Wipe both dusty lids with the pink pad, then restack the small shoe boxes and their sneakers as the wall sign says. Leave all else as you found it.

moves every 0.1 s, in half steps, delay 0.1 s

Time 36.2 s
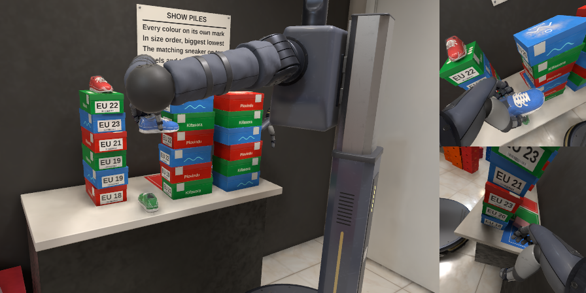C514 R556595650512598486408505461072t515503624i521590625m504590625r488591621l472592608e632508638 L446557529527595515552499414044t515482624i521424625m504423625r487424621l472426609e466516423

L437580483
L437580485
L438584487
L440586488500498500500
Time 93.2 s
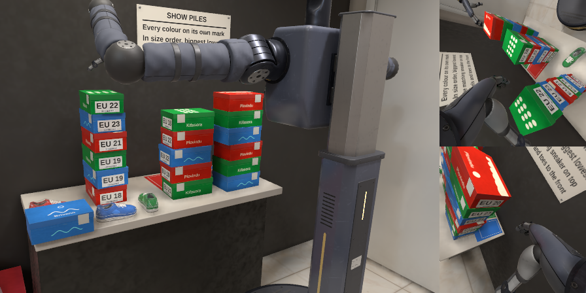C514 R569537635505599511408500539096t515475616i521618616m504620617r488619613l473612596e669502616 L415516550451578540419478445096t515525616i521381616m504381618r487380614l473387596e445505456

L567512528499538496500e491512522
L566514529500538498500e491516524
L563516527500538498500
L561518526497536497500
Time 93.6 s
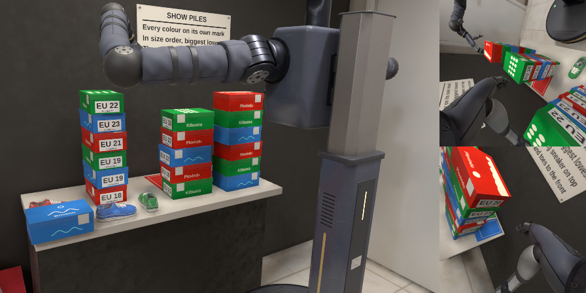C514 R569537635505599511408500539096t515475616i521618616m504620617r488619613l473612596e669502616 L431519557466579552407479471096t515525616i521381616m504381618r487380614l473387596e443509462

L557518527497536497500
L553518527499536496500
L551520526499538496500
L548520524499538496500
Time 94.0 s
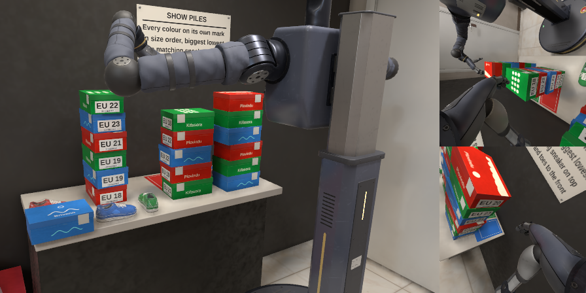C514 R569537635505599511408500539096t515475616i521618616m504620617r488619613l473612596e669502616 L444523563484580558402481498096t515525616i521381616m504381618r487380614l473387596e441515472

L546522525500536498500
L544522525498536498500
L540522526497538497500
L538522527497538497500
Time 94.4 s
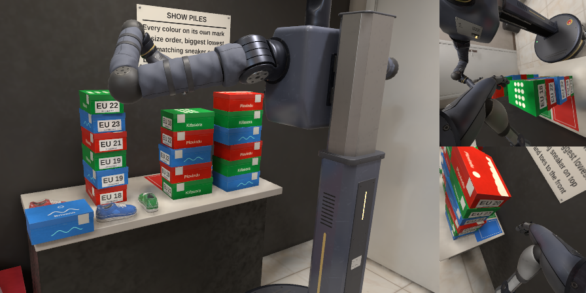C514 R569537635505599511408500539096t515475616i521618616m504620617r488619613l473612596e669502616 L455528569502581559405483527096t515525616i521381616m504381618r487380614l473387596e440520485

L536524525497536497500e501512553
L532524524497536497500e501504551
L530524524498536498500e500496549
L528524525498536498500e499486545
